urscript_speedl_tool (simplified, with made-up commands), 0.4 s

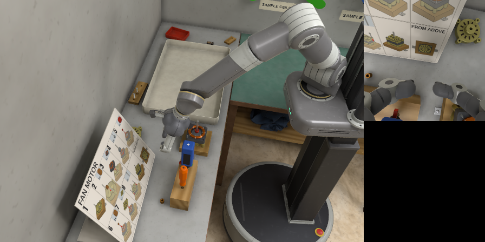R -35 1089 886, -34 94 5, 6 -4 100, 25, tips 0 -25 158, 30 124 157, 0 23 160, -30 122 159. Camera 1255, 2 74 67, 100 -3 0

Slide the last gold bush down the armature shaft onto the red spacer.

speedl(in_tool([0.004, -0.225, 0.048, 0.05, -0.43, -0.09]), a=5)
rq_move(214)
set_thumb([0.000, 0.000, 0.000])
set_index([0.000, 0.000, 0.000])
set_middle([0.000, 0.000, 0.000])
set_ring([0.000, 0.000, 0.000])
